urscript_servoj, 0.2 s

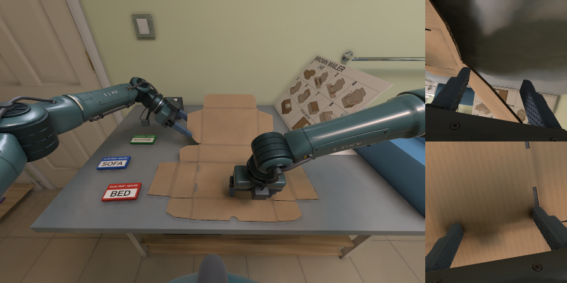R joints 110 32 -118 125 -102 67 -84, 395 -107 17, 28 -1 -96, -2 -100 0, 94. L joints 92 22 -104 43 -32 70 -84, 629 84 85, 0 -74 -68, 100 -4 4, 68. Torso joints 294. Base. Head 0 38. Camera 114 0 416, 79 0 -61, 0 -100 0
servoj([1.9265, 0.5630, -2.0680, 2.1847, -1.7880, 1.1704, -1.4719]) # right
rq_move(37) # right
servoj([1.6125, 0.3768, -1.8068, 0.7586, -0.5609, 1.2233, -1.4617]) # left
rq_move(98) # left
set_torso([0.294])
set_base([0.000, 0.000, 0.0000])
set_head([0.0001, 0.6582])

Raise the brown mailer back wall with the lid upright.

servoj([1.9060, 0.5443, -2.0848, 2.1689, -1.7965, 1.1693, -1.4700]) # right
rq_move(35) # right
servoj([1.6565, 0.3996, -1.8159, 0.8519, -0.5750, 1.1987, -1.3872]) # left
set_base([0.000, 0.000, 0.0002])
